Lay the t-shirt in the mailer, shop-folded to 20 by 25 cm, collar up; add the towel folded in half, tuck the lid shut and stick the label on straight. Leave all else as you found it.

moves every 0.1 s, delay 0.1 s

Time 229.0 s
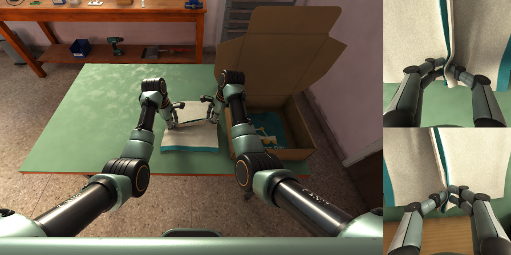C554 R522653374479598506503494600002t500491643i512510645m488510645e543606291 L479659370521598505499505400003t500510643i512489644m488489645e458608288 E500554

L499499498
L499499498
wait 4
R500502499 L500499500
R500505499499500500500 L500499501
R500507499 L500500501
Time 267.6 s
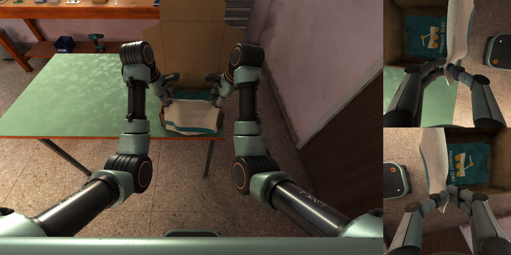C554 R522622372473594521507480598000t500492643i512508645m488509645e541607288 L478621372527594521504520402000t500507642i512490645m488490645e459606289 E500554

B554499500
B551499500
B545499501
B537499501
B527499500
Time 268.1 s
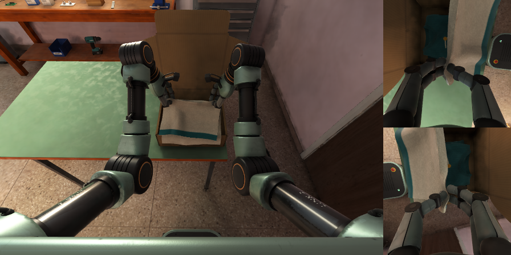C554 R522622370473594521507480598000t500492643i512508645m488509645e540607286 L478621370527594520504520402000t500507642i512490645m488490645e460606287 E500554

B515500500
hold
hold
hold
hold
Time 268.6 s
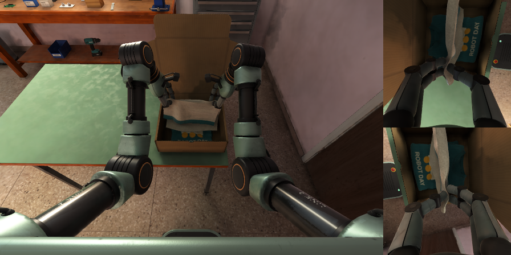C554 R522622370473594521507480598000t500492643i512508645m488509645e540607289 L478621371528594520504520402000t500507642i512490645m488490645e460606290 E500554

hold
hold
hold
hold
hold
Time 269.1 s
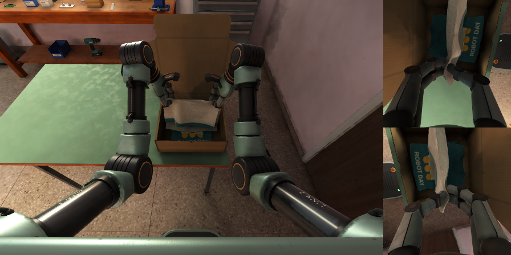C554 R522622371473594521507480598000t500492643i512508645m488509645e540607289 L478621371527594520504520402000t500507642i512490645m488490645e460606290 E500554

hold
hold
hold
hold
hold
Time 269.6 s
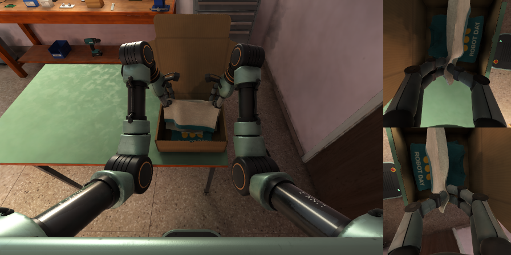C554 R522622371473594521507480598000t500492643i512508645m488509645e540607289 L478621371527594520504520402000t500507642i512490645m488490645e460606290 E500554

hold
hold
hold
hold
hold
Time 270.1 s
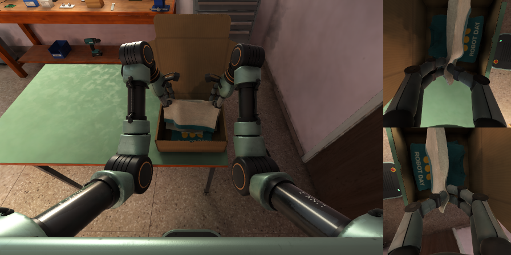C554 R522622371473594521507480598000t500492643i512508645m488509645e540607289 L478621371527594520504520402000t500507642i512490645m488490645e460606290 E500554

hold
hold
hold
hold
hold
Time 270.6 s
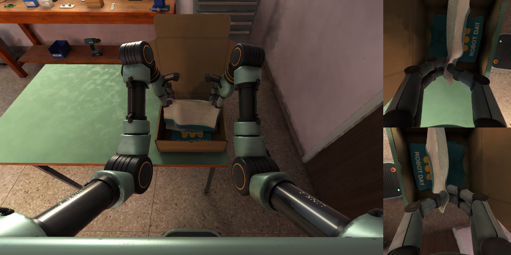C554 R522622371473594521507480598000t500492643i512508645m488509645e540607289 L478621371527594520504520402000t500507642i512490645m488490645e460606290 E500554

hold
hold
hold
hold
hold
